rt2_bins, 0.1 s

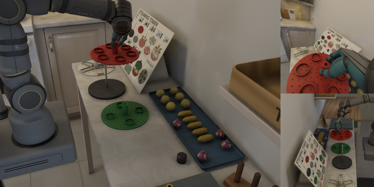R 390 166 257, -32 38 -87, 77 64 0, 16, tips 13 24 104, 18 52 105, 3 53 105. Base. Camera 145 -779 639, 29 80 -53, 94 -34 1

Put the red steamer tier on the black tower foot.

0 124 145 128 128 128 128 251 128 128 128 128 128 128 128 128 128 128 128 128
